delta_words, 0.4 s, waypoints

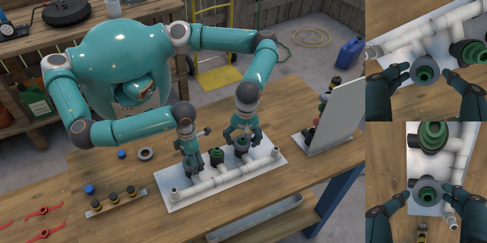R -44 801 551, 1 100 0, 50 -1 -87, 65, tips 0 -42 145, 12 40 146, -12 41 147. L 141 801 624, -2 100 0, -100 -2 5, 65, tips 0 41 146, 12 -40 147, -12 -40 146. Base. Camera 1725, -6 73 68, 100 9 0

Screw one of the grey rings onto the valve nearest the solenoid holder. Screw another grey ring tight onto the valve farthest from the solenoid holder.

R left 2 near 1 tipnear 1 ccw 54t500500500i500500500m500500500 L right 2 near 1 tipaway 1 ccw 54 open 1t500500500i500499500m500499500 B500500500
